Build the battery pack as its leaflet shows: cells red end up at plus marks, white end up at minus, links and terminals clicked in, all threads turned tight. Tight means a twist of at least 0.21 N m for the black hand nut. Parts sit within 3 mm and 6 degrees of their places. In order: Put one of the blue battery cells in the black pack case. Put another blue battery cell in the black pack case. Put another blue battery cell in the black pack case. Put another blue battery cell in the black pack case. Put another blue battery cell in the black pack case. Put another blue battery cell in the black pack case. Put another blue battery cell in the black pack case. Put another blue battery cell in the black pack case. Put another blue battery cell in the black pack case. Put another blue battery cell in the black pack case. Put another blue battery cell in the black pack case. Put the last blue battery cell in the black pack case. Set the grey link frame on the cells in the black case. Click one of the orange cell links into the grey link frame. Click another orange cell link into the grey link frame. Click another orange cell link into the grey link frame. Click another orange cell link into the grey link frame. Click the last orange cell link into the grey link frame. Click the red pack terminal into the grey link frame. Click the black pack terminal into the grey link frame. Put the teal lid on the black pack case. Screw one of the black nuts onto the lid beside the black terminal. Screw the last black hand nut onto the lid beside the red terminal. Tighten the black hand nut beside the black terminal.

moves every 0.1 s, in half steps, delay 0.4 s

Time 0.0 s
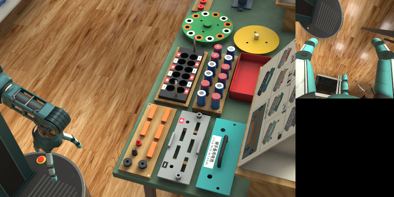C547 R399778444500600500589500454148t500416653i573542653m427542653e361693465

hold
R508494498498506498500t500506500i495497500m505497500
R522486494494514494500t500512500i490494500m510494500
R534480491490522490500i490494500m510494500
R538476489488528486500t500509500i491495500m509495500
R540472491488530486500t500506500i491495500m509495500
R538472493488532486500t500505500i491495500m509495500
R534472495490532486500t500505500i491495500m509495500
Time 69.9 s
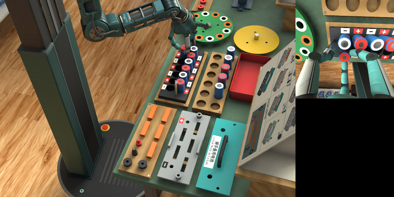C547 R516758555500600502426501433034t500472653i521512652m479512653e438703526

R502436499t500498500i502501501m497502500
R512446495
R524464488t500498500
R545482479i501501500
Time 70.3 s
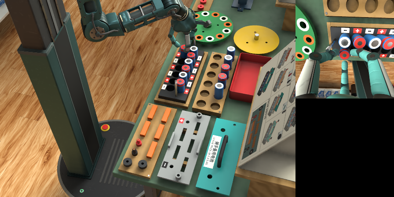C547 R516754555501600502426502433035t500474653i522513652m479512653e439703526

R566496471498500501500
R581502464
R588502460
R588506458498498499500
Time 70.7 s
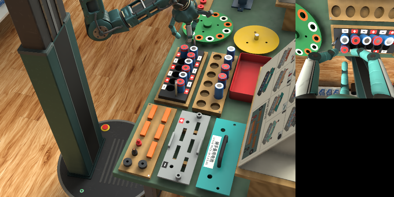C547 R518743554501600502426502433039t500472653i524514653m476514653e443703527

R586516460
R579530464
R569538467
R553534475
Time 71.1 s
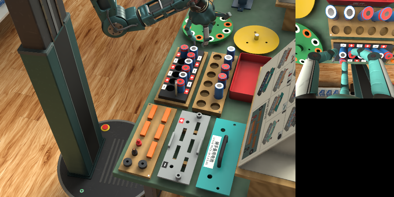C547 R535743546500600501426500433040t500472653i525514652m476514653e458701528

R536524483
R519514491
hold
hold
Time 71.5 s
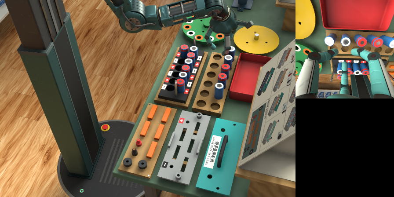C547 R552749538499600500426500433040t500471653i525514652m476514653e473696526

hold
R498512501
R499524502
R498528501
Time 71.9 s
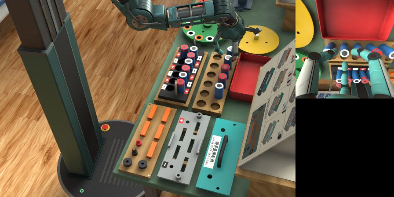C547 R557752536500600500426500433040t500471653i525514652m476514653e478694525

R500524500
R498516499
R500506500
hold
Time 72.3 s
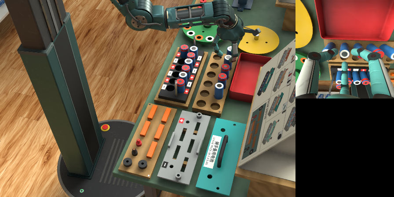C547 R557755536500600500426500433040t500471653i525514652m476514653e478694525

Rt500503500i498499500m503498500
Rt500506500i496498500m505497500
hold
Rt500506500i496497500m505497500
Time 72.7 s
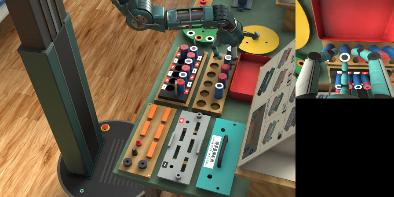C547 R557758536500600500426500433040t500471653i525514652m476514653e478694525

Rt500506500i496497500m506497500
Rt500501500i495497500
Rt500506497i493496497m508495496
Rt500512494i485491492m516491491
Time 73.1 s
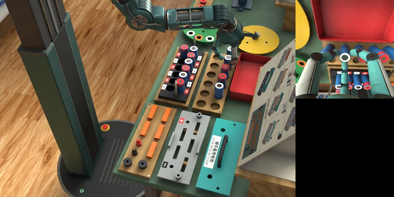C547 R557758536500600500426500433031t500477653i522512652m480512653e478694525

R500498500t500518491i479488487m521488486
R500482500i480488488
R500460500m520488488
R500436500
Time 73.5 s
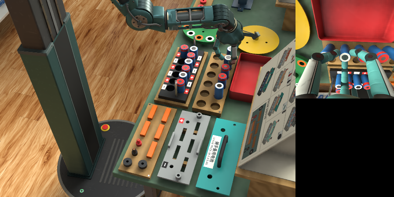C547 R557758536500600500426500433028t500478653i520512653m482511654e478694525

R500418500
R494420500499502502500
R484436504499504502500
R462462510500504500500
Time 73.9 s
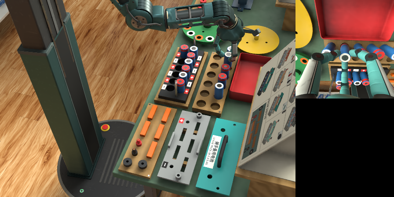C547 R557752536500600500426500433026t500479652i519511652m482510652e477694525

R440484514500506500500
R418494519499510502500
R407498522499512502500
R400500524500512500500
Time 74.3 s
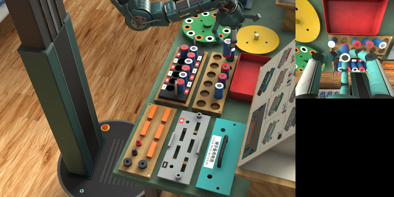C547 R554737537500600500425500434026t500479652i519511652m482510652e477694526

R402500523500512500500
R407500522499512502500
R416502520499512502500
R437510516
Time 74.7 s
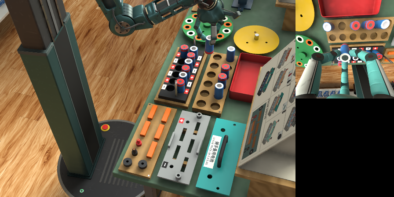C547 R536736541500600500420500440026t500479652i519511652m482510652e462700527

R458520509502504501500
R480532505
R494536500499502502500
R500524500
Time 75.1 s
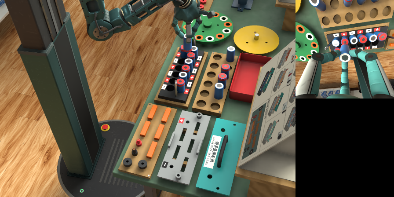C547 R517736546501600499415500447026t500479652i519511652m482510652e443703527

hold
R500500500
hold
R500500500
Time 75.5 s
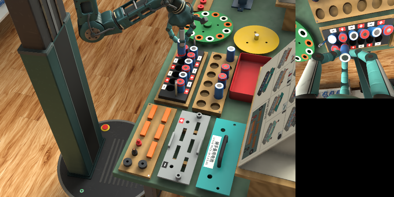C547 R513743546500600500414500448026t500479652i519511652m482510652e435703526

R500508500
R502520501498500499500
R500526500
R500526500
R500522500
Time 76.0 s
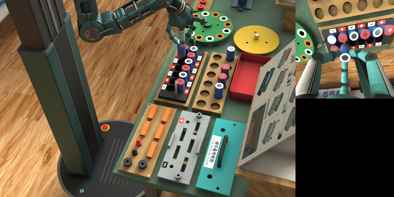C547 R513744546500600500414500448026t500479652i519511652m482510652e435703526

R500518500
R500514500
R500512500
R500512500
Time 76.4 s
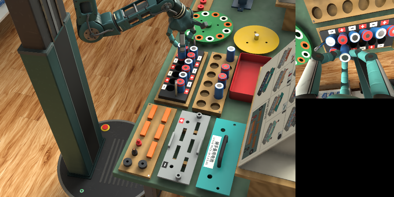C547 R513749546500600499414499448026t500479652i519511652m482510652e434703525

R498512499
R498514499
R500516500
R500516500
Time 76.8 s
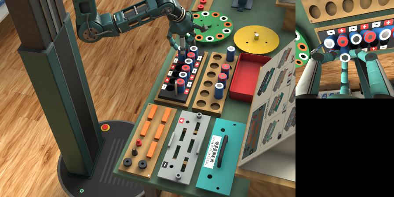C547 R513752546500600499414499448026t500479652i519511652m482510652e434703525

R500512500501500498500
R500510500
R500506500
hold
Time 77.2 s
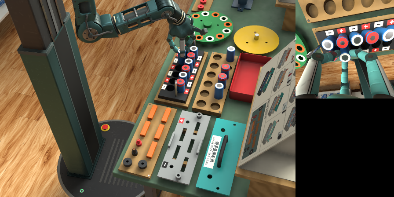C547 R513756546500600499414499448026t500479652i519511652m482510652e433703525

hold
R500500500t500512495i485490492m515491492
Rt500504499i495497498m505497498
Rt500499500i501500500m499500500
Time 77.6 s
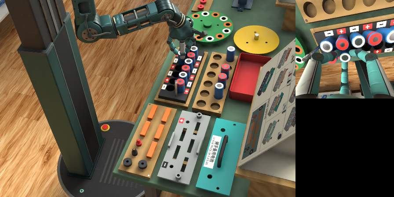C547 R513758546501600499414500448026t500479652i519511652m482510652e433703525

Rt500499500
Rt500498500i501501500m499501500
Rt500498500i502501500m498501500
Rt500497499i503502499m497502499
Rt500497499
Ri501500500m499501500
Rt500499500
R500496500
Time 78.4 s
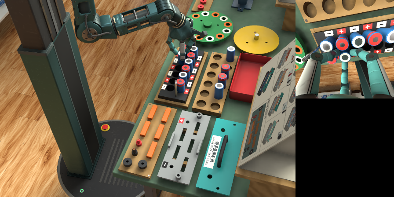C547 R513758546501600499414500449031t500476653i522513653m480512653e433703525

R500482500
R500468500t500498500i501501500m497502500
R507464496500498500500
R520468489
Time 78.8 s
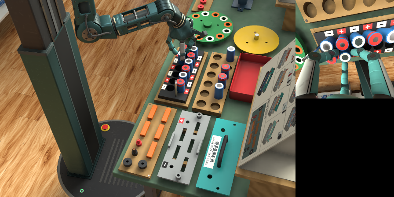C547 R513758546501600499414500449036t500473652i524514652m478513653e433703525

R539482478499494502500
R557496468499492502500
R572504458500490500500
R581506454500488500500
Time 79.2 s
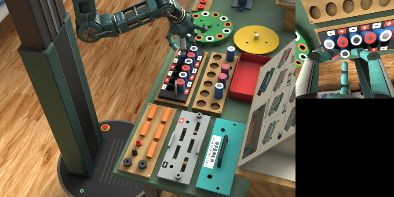C547 R514752546501600499415500448040t500472652i524514652m476514653e434703525

R584504451500488500500
R584502451500488500500
R581502454500490500500
R574502456501490498500
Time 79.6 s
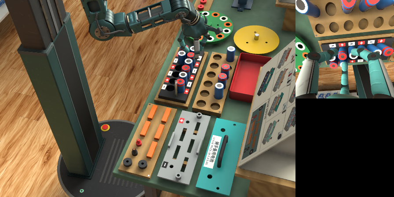C547 R527751538500600499418500442041t500471652i524514652m475515653e445703527

R559502467501492498500
R540502476500494500500
R520500487
hold
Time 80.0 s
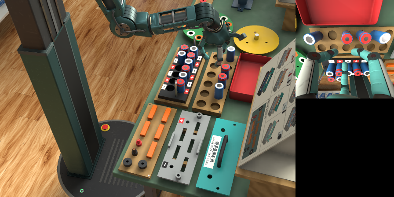C547 R545752528499600500423499436041t500471652i524514652m475515653e464699524

R499500502501500498500
hold
hold
R500510500
